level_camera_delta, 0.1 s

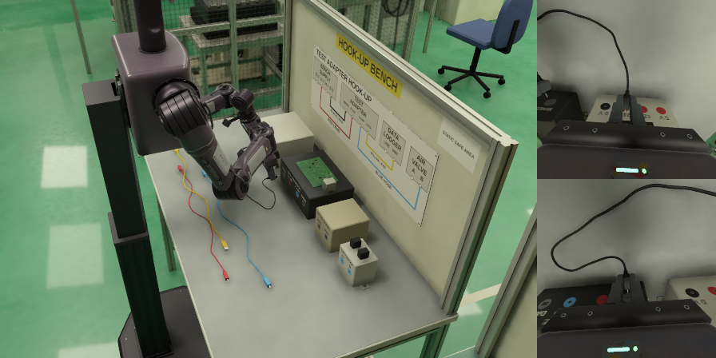R 16 1179 1533, 20 98 8, -36 0 93, 11. L -52 1142 1698, 19 98 7, -36 0 93, 11. Base. Camera 1237, 0 61 79, 100 0 0

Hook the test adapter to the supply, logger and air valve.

R505500502500500500489 L500500500500500500490 B500500500
